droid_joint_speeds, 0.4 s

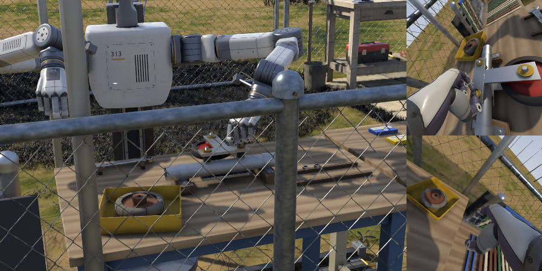R joints 99 47 -80 101 -111 82 -127, 609 -205 223, 0 0 -100, 100 0 0, 45, tips 15 17 124, 24 76 126, 6 77 125, -10 40 66, -21 39 59. L joints 104 62 -108 94 114 -50 -29, 577 276 101, -1 0 -100, -60 80 0, 5, tips 18 -33 106, 19 -61 108, 6 -45 62, -10 -42 56, -22 -42 51. Torso joints 594. Base. Camera 2090 -86 651, -94 16 -31, 17 98 -2

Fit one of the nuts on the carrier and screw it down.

[0.02, -0.01, 0.01, -0.01, 0.01, 0.01, -0.01, 0.54, 0.000, 0.000, 0.000, 0.000, 0.000, 0.000, 0.000, 0.000, 0.000, 0.000, 0.000, 0.000, 0.000, 0.000, 0.000, -0.28, -0.56, 0.32, -0.98, 0.62, -1.32, -2.12, 1.00, 0.000, 0.000, 0.000, 0.000, 0.000, 0.000, 0.000, 0.000, 0.000, 0.000, 0.000, 0.000, 0.000, 0.000, 0.000, -0.010, 0.000, 0.000, 0.000]
